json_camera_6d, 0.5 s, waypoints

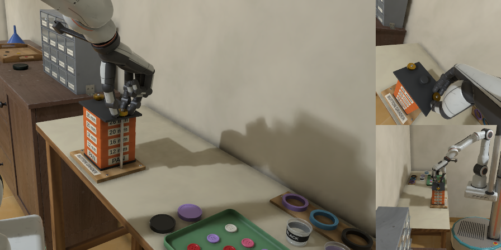R -176 -45 963, -9 92 38, 55 -27 79, 23, tips 21 43 176, 34 87 178, 9 88 178, -14 58 93, -30 56 85. Base. Camera 1331, 9 -92 -38
{"arm": {"position": [-0.176, -0.045, 0.963], "rotation": [-0.833, -0.278, 0.478, 0.545, -0.270, 0.794], "gripper": 0.023, "thumb": [0.021, 0.043, 0.176], "index": [0.034, 0.087, 0.178], "middle": [0.009, 0.088, 0.178], "ring": [-0.014, 0.058, 0.093], "little": [-0.030, 0.056, 0.085]}, "base": [0.000, 0.000, 0.000]}

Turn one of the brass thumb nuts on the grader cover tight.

{"arm": {"position": [-0.177, -0.044, 0.962], "rotation": [-0.578, -0.356, 0.734, 0.811, -0.154, 0.565], "gripper": 0.004, "thumb": [0.025, 0.074, 0.166], "index": [0.031, 0.071, 0.173], "middle": [0.008, 0.072, 0.171], "ring": [-0.014, 0.058, 0.088], "little": [-0.029, 0.057, 0.079]}, "base": [0.000, 0.000, 0.000]}
